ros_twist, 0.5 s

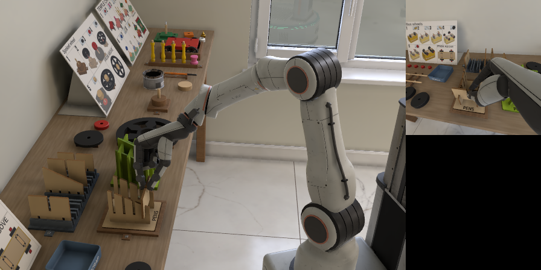R 448 -344 112, 30 52 -80, 88 -48 2, 0, tips 21 56 176, 23 76 178, 9 64 89, -14 61 80, -31 59 73. Base. Camera 635 891 1023, -23 -82 -52, -96 26 1

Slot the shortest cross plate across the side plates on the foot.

twist: {linear: {x: -0.001, y: 0.001, z: -0.025}, angular: {x: 0.00, y: 0.00, z: 0.00}}
gripper: {position: 0.000}
thumb: {thumb_x: 0.000, thumb_y: 0.000, thumb_z: 0.000}
index: {index_x: 0.000, index_y: 0.000, index_z: 0.000}
middle: {middle_x: 0.000, middle_y: 0.000, middle_z: 0.000}
ring: {ring_x: 0.000, ring_y: 0.000, ring_z: 0.000}
little: {little_x: 0.000, little_y: 0.000, little_z: 0.000}
cmd_vel: {linear: {x: 0.000, y: 0.000}, angular: {z: 0.000}}
